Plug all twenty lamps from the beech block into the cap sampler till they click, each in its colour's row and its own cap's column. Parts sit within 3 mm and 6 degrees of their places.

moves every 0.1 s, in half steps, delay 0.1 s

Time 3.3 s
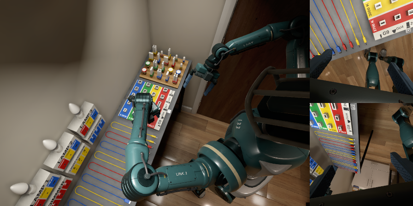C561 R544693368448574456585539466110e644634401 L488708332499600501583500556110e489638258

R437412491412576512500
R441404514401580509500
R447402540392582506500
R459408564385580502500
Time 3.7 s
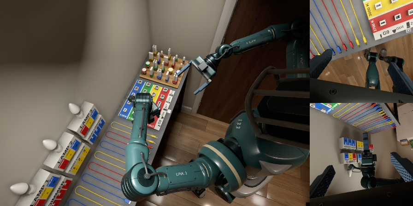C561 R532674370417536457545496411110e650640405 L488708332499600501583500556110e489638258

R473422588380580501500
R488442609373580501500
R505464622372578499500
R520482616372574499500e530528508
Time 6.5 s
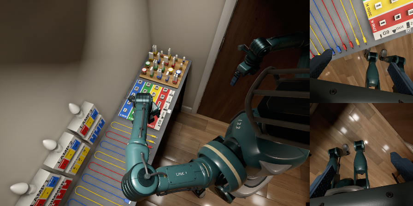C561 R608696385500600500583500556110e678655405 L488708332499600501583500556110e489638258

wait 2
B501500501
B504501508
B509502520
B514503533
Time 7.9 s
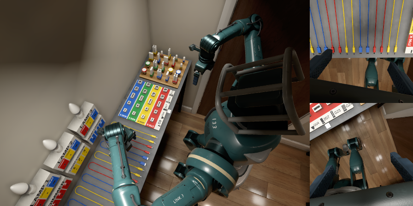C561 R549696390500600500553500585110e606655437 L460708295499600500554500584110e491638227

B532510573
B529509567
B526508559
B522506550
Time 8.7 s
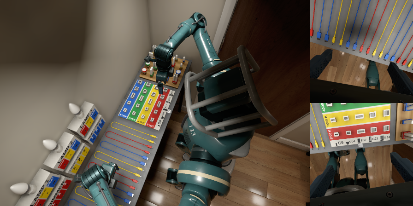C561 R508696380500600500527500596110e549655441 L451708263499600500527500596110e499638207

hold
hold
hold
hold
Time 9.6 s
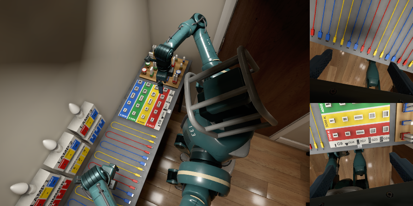C561 R511699385500600500528500596098e555659444 L451708263499600500527500596110e499638207

R537554583500506500460
R538558589500506500460
R538558589502506499464
R540558588502506499500
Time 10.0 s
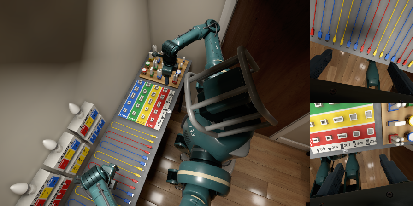C561 R519712403500600500532501595062e577673447 L451708263499600500527500596110e499638207

R539558586502506499500
R537556583500506500500
R531550577500506500500
R526538559e555524479
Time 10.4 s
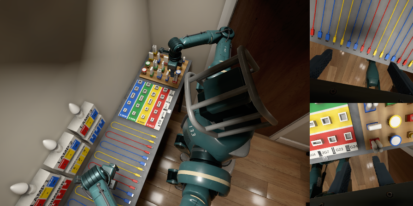C561 R527724421500600499536501593044e597681443 L451708263499600500527500596110e499638207

R518528543502502499500
R510514524
hold
hold
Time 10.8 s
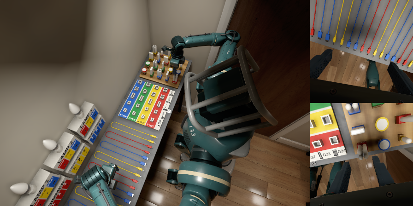C561 R529728427500600500537500593044e602683441 L451708263499600500527500596110e499638207

hold
hold
R502518499
R503538501500502500500
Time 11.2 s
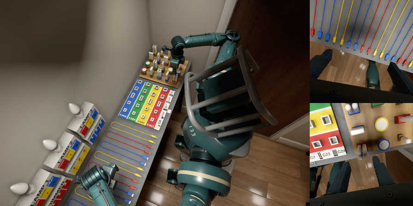C561 R529728427500600500537500593044e602683441 L451708263499600500527500596110e499638207

R505546501
R505546501
R503554501
R500562500
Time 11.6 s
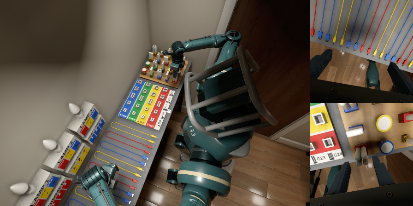C561 R530739427501600500538500593044e604683440 L451708263499600500527500596110e499638207

R500568500
R500566500e495500503
R500554500e490504503
R498536501
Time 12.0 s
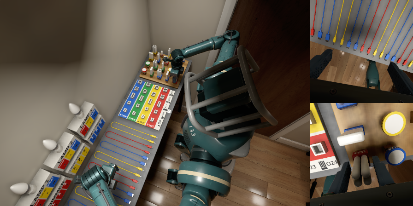C561 R530752427501600500538500593044e602682441 L451708263499600500527500596110e499638207

R500518500
hold
hold
R500500500
R500500500500502500460
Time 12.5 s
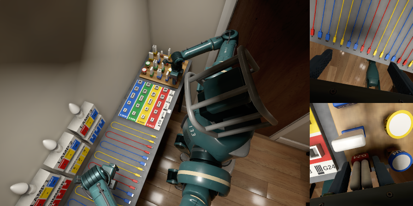C561 R530755427501600500538500593044e601682441 L451708263499600500527500596110e499638207

R500500500500502500460
R500500500500500500462
hold
R500496500
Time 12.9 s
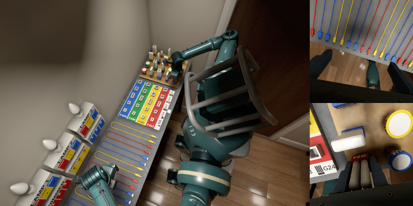C561 R530755427500600500539500592031e601682441 L451708263499600500527500596110e499638207

R500472500
R497446499
R490424492
R480420482
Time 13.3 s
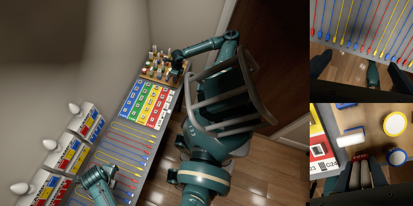C561 R530748427500600500539500592031e602682441 L451708263499600500527500596110e499638207

R459452462500498500500
R441490444
R438520439
R447534450
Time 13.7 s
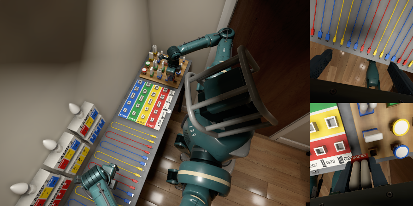C561 R522739419500600500538500593031e592680445 L451708263499600500527500596110e499638207

R463536464
R477530476
R489516490
R496506498
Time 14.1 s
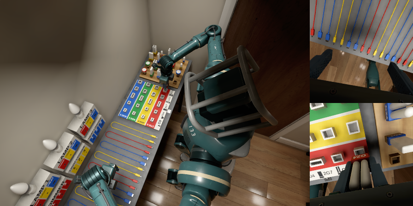C561 R513747411500600500538500593031e577678447 L451708263499600500527500596110e499638207

R500500500
hold
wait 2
R501510502
R501522502
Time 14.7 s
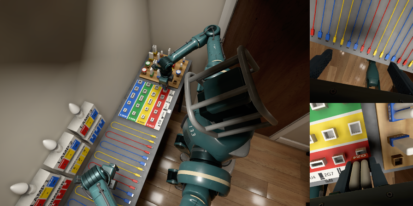C561 R513747411500600500538500593031e577678447 L451708263499600500527500596110e499638207

R498524501
R500522500
R500524500
R500528500
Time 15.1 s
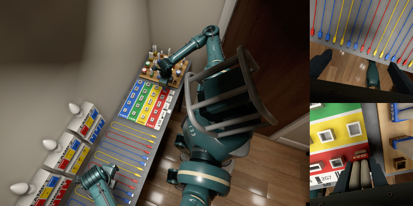C561 R513752411500600500538500593031e576679448 L451708263499600500527500596110e499638207

R500530500
R500530500e489498502
R500530500
hold
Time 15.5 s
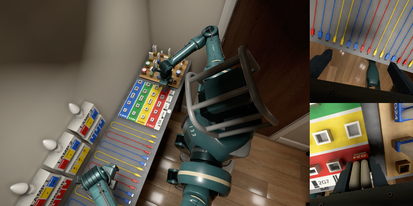C561 R513755411500600501538500593031e574678448 L451708262499600500528500596110e499638207

hold
hold
R500514500
R500498500
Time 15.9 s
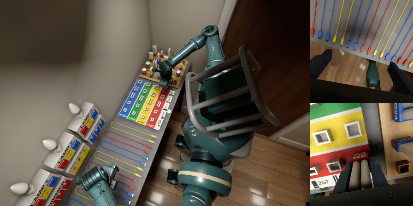C561 R513755411500600501538499593031e575679448 L451708262499600500527500596110e499638207

R500496500
R500494500
hold
hold
R500494500500500500517
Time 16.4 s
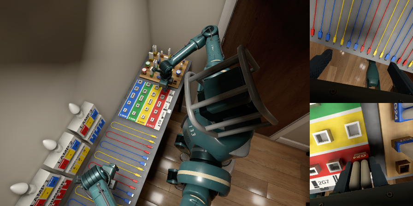C561 R513755411500600500538500593031e575679448 L451708263499600500527500596110e499638207

hold
hold
hold
R500498500
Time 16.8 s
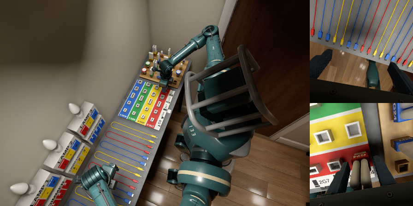C561 R513754411500600500538500593048e575679448 L451708263499600500527500596110e499638207

R500472500
R500440500
R501414502
R502402508
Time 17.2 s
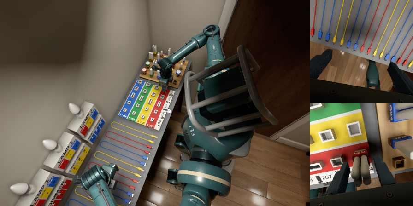C561 R513745411500600500538500593048e578677447 L451708263499600500527500596110e499638207

R507410531
R511430558
R513472578
R515510581
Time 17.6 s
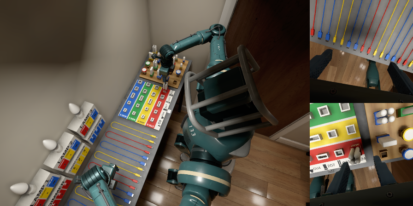C561 R514729417500600500538500593048e583677447 L451708263499600500527500596110e499638207

R513530569
R510528548e522512494
R504516523e510510497
Re503504498
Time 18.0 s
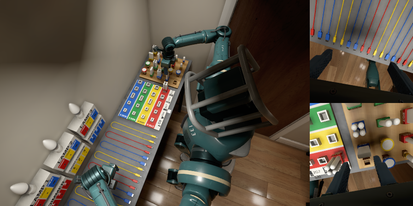C561 R517733432500600500538500593048e591680445 L451708263499600500527500596110e499639207

hold
R500500500
R500506500
R500536500
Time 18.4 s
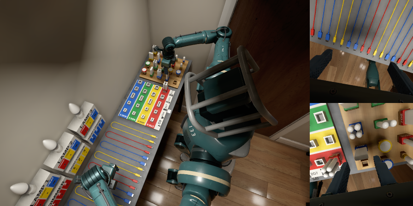C561 R517733433500600500538500593048e591679445 L451708263499600500527500596110e499638207

R500570500
R500586500
R500584500500502500500
R500564500
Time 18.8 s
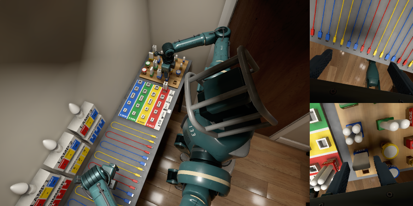C561 R517746433500600500538500593048e590680445 L451708263499600500527500596110e499638207

R500542500
R500518500
hold
R500500500
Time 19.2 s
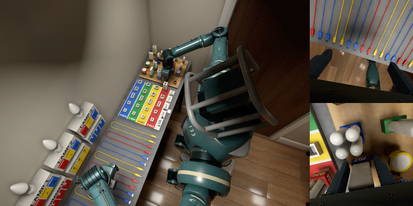C561 R517755433500600500539500592048e588680446 L451708263499600500527500596110e499638207

hold
R500500500500500500460
R500500500500500500460
R500500500500500500460
R500500500500500500462
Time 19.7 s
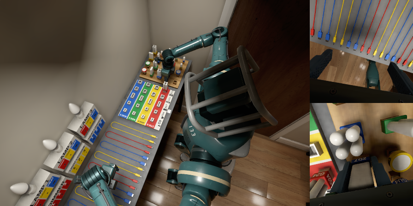C561 R517756433500600500539500592036e588680446 L451708263499600500527500596110e499638207

hold
hold
R500494500
R500468500
R496440498
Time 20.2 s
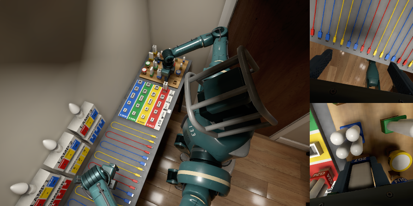C561 R517753433500600500539500592035e589680446 L451708263499600500527500596110e499638207

R481418491
R463412480
R436438466
R413470454
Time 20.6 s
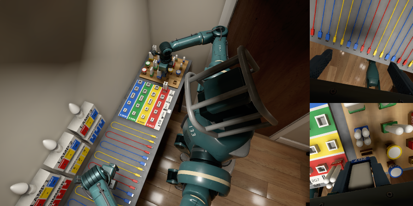C561 R509737429500600500539500592035e582678447 L451708263499600500527500596110e499638207

R401500447
R401516447e383486495
R401526447
R401526447499498503500
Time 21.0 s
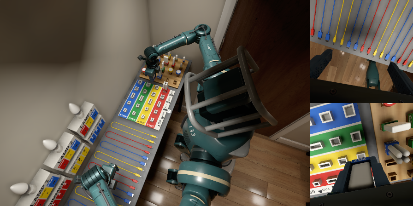C561 R491738419501600500539499592035e563676447 L451708263499600500527500596110e499639207

R401528447
R402526448
R409528452
R419530457
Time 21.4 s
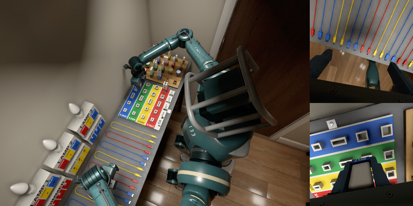C561 R468744407501600500538500593035e534678439 L451708263499600500527500596110e499639207

R441530470
R464530482
R484520493
hold
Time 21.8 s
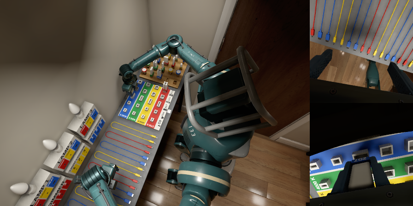C561 R459750402500600500538500593035e525681433 L451708263499600500527500596110e499639207

hold
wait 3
R500502500
R501508502
R501514502
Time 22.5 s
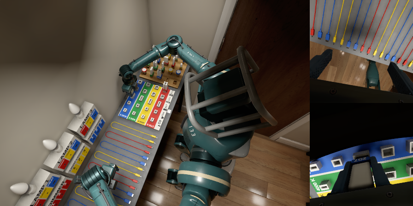C561 R459751402500600500538500593035e525681433 L451708263499600500527500596110e499639207

R501518502
R500518500
R499518498
R500526500e495506496
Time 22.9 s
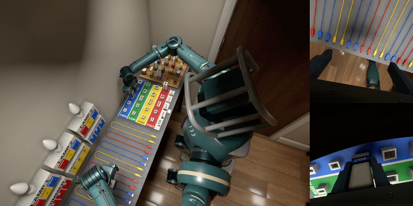C561 R459755402500600500538500593035e525683433 L451708263499600500527500596110e499639207

R500530500e495508496
R500532500e495512496
Re499514498
hold
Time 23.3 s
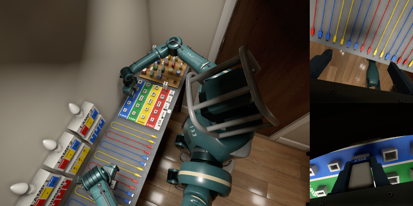C561 R459755402500600501538500593035e525683432 L451708263499600500527500596110e499638207

hold
R500514500
R500498500
R500496500
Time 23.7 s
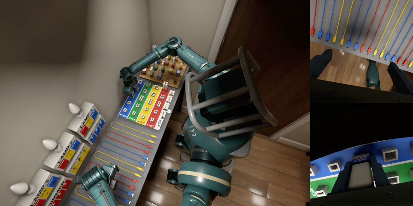C561 R459755402500600501538500593035e525683433 L451708263499600500527500596110e499639207

hold
hold
hold
R500496500500500500511
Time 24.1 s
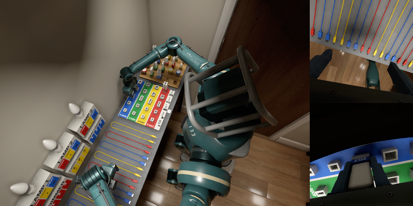C561 R459755402500600501538500593035e525683433 L451708263499600500527500596110e499638207

hold
R502498499
hold
R500496500
R500474500
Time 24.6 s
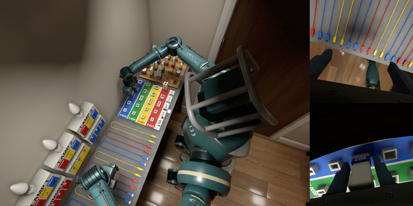C561 R459754402500600501538500593046e525682433 L451708263499600500527500596110e499638207

R500446500
R500422500e505462504 Le500500500
R501408502e504456502
R510402508e517456509
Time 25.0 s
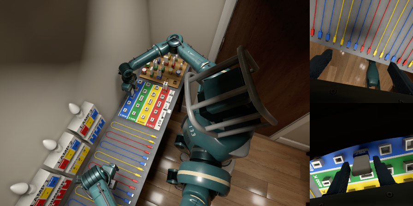C561 R459741402499600501538500593046e526675434 L451708263499600500527500596110e499638207

R519408517
R541430534
R562458550
R575488560
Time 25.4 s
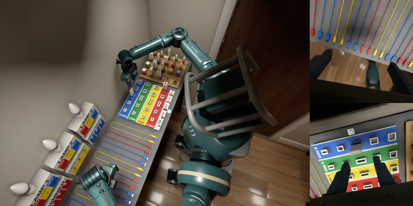C561 R465724407499600500538500593046e536670439 L451708263499600500527500596110e499638207

R577506564
R577520564
R579524563
R579526563
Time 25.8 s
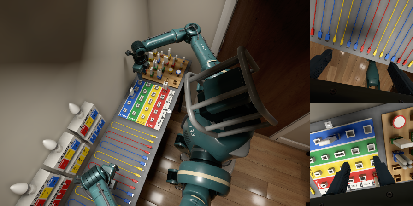C561 R480725419499600500538500593046e550672445 L451708263499600500527500596110e499638207

R576526562
R570524556
R560520551
R548518539
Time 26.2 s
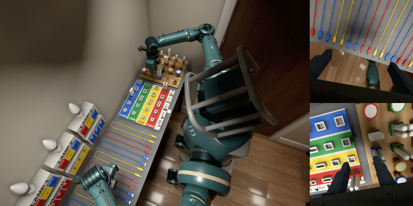C561 R498731433499600500538500593046e573677448 L451708263499600500527500596110e499638207

R536514530
R518506515
R506502506
R500500500
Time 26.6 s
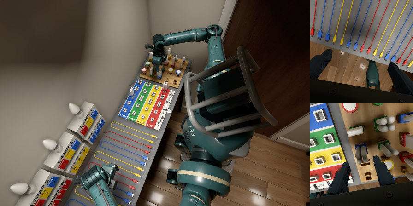C561 R504733438499600500538500593046e578678447 L451708263499600500527500596110e499638207

hold
R500506500
R500534500
R500568500499502498500
R500584500
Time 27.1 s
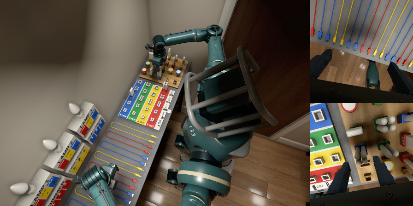C561 R504738438500600500538500592046e578679447 L451708263499600500527500596110e499638207

R500582500
R499562498e488502503
R499540498
R498518501
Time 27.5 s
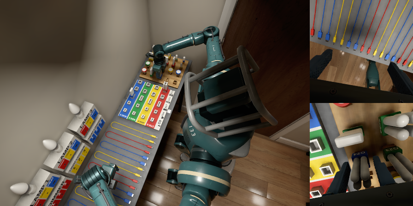C561 R504753438501600500539500592046e575680448 L451708263499600500527500596110e499638207

hold
R500500500
hold
R500500500500500500460
R500500500500500500460
